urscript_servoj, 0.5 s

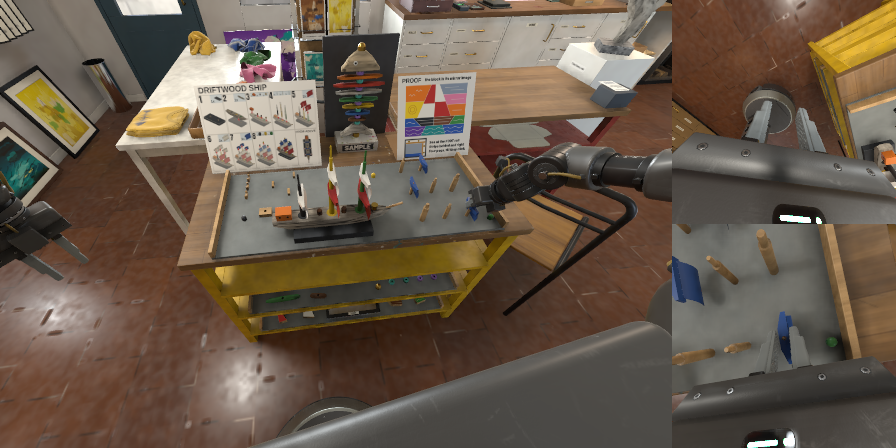R joints 90 68 -121 85 -32 -10 -66, 575 -580 865, 50 -6 -86, -13 -99 -1, 17. L joints 113 47 -126 87 -74 24 -11, 526 423 1001, -11 -9 -99, 67 -74 -1, 35. Torso joints 763. Base. Camera 125 -20 1454, 62 -16 -76, -26 -97 0
servoj([1.5737, 1.1892, -2.1145, 1.4896, -0.5509, -0.1762, -1.1561]) # right
rq_move(217) # right
servoj([1.9784, 0.8187, -2.1991, 1.5239, -1.2932, 0.4268, -0.1872]) # left
rq_move(174) # left
set_torso([0.763])
set_base([0.000, 0.000, 0.0000])

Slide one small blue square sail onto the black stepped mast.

servoj([1.5984, 1.2006, -2.1063, 1.5052, -0.5821, -0.1776, -1.1560]) # right
rq_move(255) # right
servoj([1.9790, 0.8200, -2.1991, 1.5254, -1.2933, 0.4263, -0.1871]) # left
set_base([0.000, 0.000, 0.0003])
